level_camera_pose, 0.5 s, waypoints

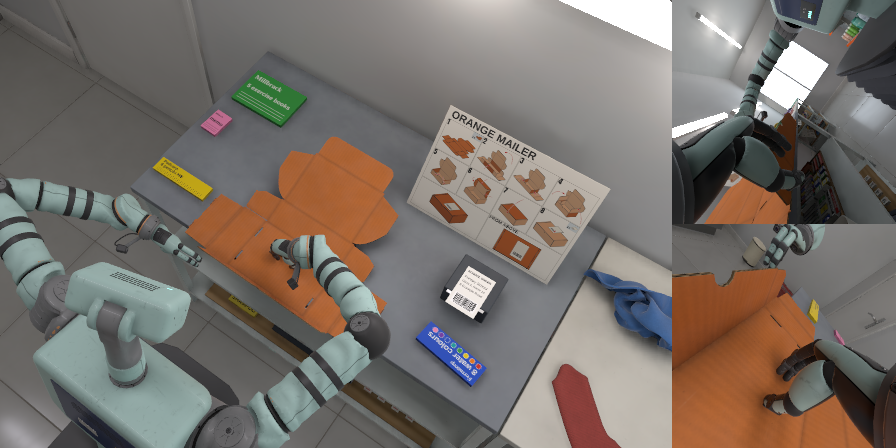R -112 1465 703, 3 100 5, -76 -1 64, 30, tips 13 18 105, 18 60 105, 4 61 105. L -346 1440 692, 55 82 -15, -68 54 49, 30, tips 13 -18 105, 18 -60 106, 4 -61 105. Base. Camera 2300, 1 87 48, 100 -1 0
R472866426503600505424499564030t500500500i500500500m500500500 L414860423555582485432554549030t500500500i500500500m500500500 B500500500

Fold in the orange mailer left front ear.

R472869426503600504424500564031t503499500i500502500 L413861426554583485432553551030i501500500m500500499
